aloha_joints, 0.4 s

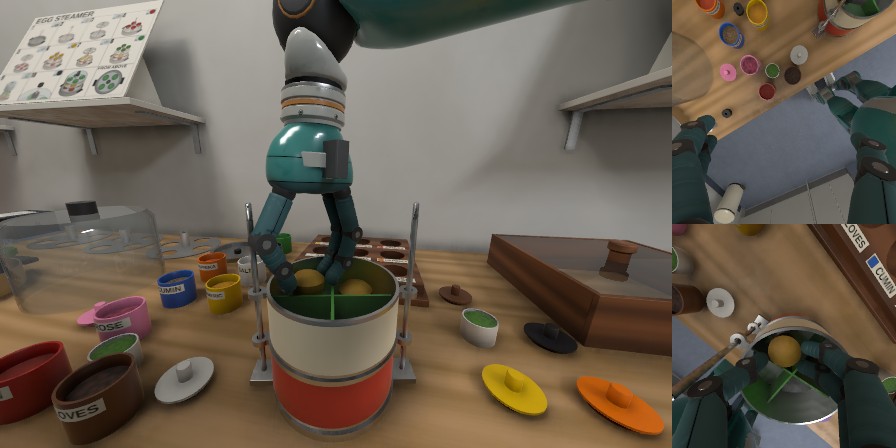R joints 104 24 -80 83 101 -83 122, 416 80 118, -4 4 -100, 75 -66 -6, 33, tips 0 -26 145, 12 27 147, -12 22 146. L joints 81 96 -37 127 -58 107 -66, 290 307 286, -1 1 -100, -57 -82 0, 126, tips 0 82 142, 12 -81 143, -12 -81 142. Torso joints 483. Base. Head 9 14. Camera 200 15 229, 96 16 -25, 16 -99 0
[1.411, 1.669, -0.644, 2.211, -1.020, 1.871, -1.147, 1.00, 0.000, 0.082, 0.142, 0.012, -0.081, 0.143, -0.012, -0.081, 0.142, 1.817, 0.411, -1.397, 1.457, 1.761, -1.443, 2.131, 0.26, 0.000, -0.026, 0.145, 0.012, 0.027, 0.147, -0.012, 0.022, 0.146, 0.483, 0.000, 0.000, 0.000, 0.164, 0.249]

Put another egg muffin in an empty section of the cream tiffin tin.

[1.412, 1.669, -0.643, 2.211, -1.020, 1.871, -1.147, 1.00, 0.000, 0.083, 0.142, 0.012, -0.081, 0.143, -0.012, -0.081, 0.143, 1.826, 0.415, -1.389, 1.457, 1.769, -1.454, 2.131, 0.29, 0.000, -0.027, 0.145, 0.012, 0.028, 0.147, -0.012, 0.025, 0.146, 0.483, 0.000, 0.000, 0.000, 0.165, 0.249]
